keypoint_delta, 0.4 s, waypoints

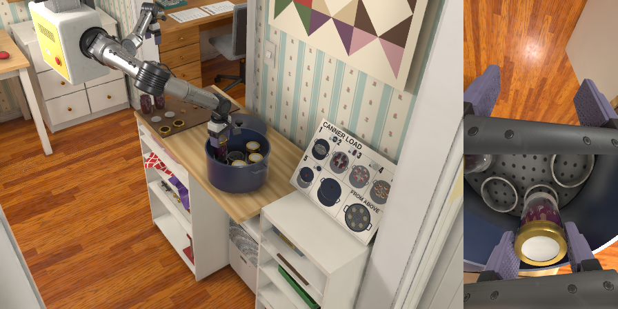R -50 1088 1489, 0 100 0, -58 0 -81, 57. L -453 1059 2428, 0 100 0, 66 0 -76, 94. Base. Camera 2083, 0 62 79, 100 0 0

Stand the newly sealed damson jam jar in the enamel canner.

R501529500494499492505499508 L500500500 B500500500
